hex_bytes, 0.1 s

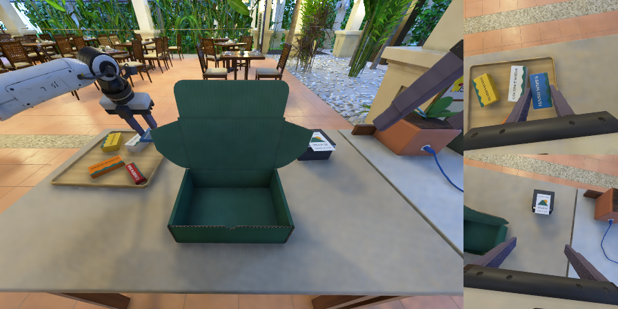R 328 126 240, -1 93 36, 100 0 4, 128. L -313 314 504, 0 94 35, 100 0 0, 48. Base. Head 8 40. Camera 400, 0 64 77, 100 0 0

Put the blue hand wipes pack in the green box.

80080080080080080000072082D741800800800ABF800800800800800
